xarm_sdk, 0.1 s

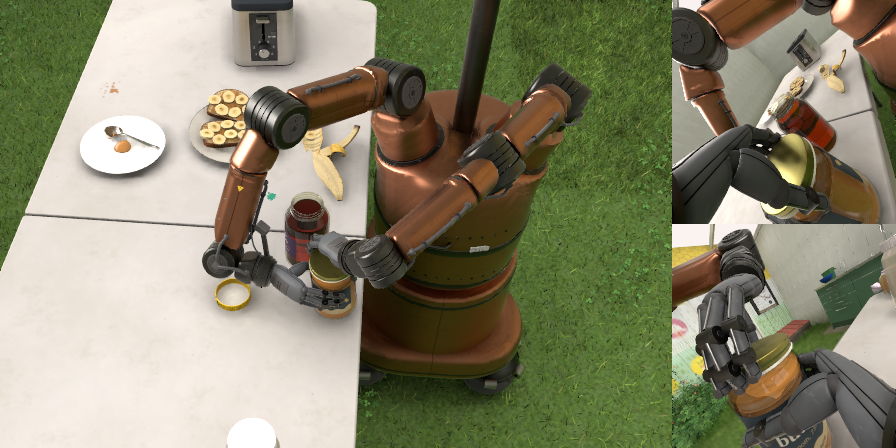R 412 -271 94, -40 90 -17, 91 41 0, 81, tips 14 -11 103, 16 87 104, 3 86 106, -10 86 104. L 409 -267 142, -20 -10 -97, 70 68 -21, 80, tips 24 7 104, 19 -86 105, 3 -85 106, -9 -83 103. Camera 1420 -239 1399, -66 -2 -75, -6 100 3
right.set_servo_cartesian([412.0, -270.8, 93.7, -178.4, -80.0, 112.4])
right.set_gripper_position(850)
right.move_thumb(14.0, -10.9, 102.9)
right.move_index(15.9, 87.5, 104.1)
right.move_middle(2.7, 86.0, 105.8)
right.move_ring(-10.2, 86.1, 103.7)
left.set_servo_cartesian([408.8, -266.6, 142.0, -167.7, -3.9, 133.5])
left.set_gripper_position(845)
left.move_thumb(23.6, 7.2, 103.6)
left.move_index(18.6, -85.6, 104.7)
left.move_middle(3.0, -85.4, 106.1)
left.move_ring(-9.3, -83.5, 103.1)

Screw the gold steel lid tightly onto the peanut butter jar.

right.set_servo_cartesian([411.4, -268.1, 94.3, -178.7, -79.9, 115.3])
right.set_gripper_position(740)
right.move_thumb(9.1, 25.2, 102.9)
right.move_index(16.6, 58.3, 107.6)
right.move_middle(3.5, 60.8, 104.1)
right.move_ring(-9.1, 76.2, 105.4)
left.set_servo_cartesian([405.5, -267.1, 137.6, -167.6, -3.4, 131.0])
left.set_gripper_position(725)
left.move_thumb(23.6, 8.2, 103.6)
left.move_index(18.5, -85.6, 105.7)
left.move_middle(3.0, -85.4, 107.1)
left.move_ring(-9.3, -84.5, 103.1)
